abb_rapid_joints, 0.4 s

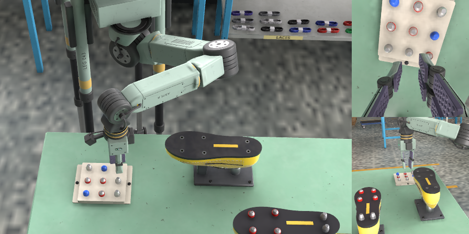R joints -39 111 77 113 65 93 22, 616 -160 103, 0 0 -100, -99 15 0, 25. Torso joints 556. Base. Camera 1589 -390 1460, -61 25 -76, 34 94 4
MoveAbsJ [-39.0,111.4,76.6,112.9,65.0,93.3,21.7], vmax, fine, tool0;
g_MoveTo 25.3;
Set_torso [555.7];
Set_base [0.0,0.0,0.0];

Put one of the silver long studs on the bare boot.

MoveAbsJ [-38.1,108.7,81.1,115.2,69.2,89.8,20.5], vmax, fine, tool0;
Set_base [-0.1,-0.2,0.0];
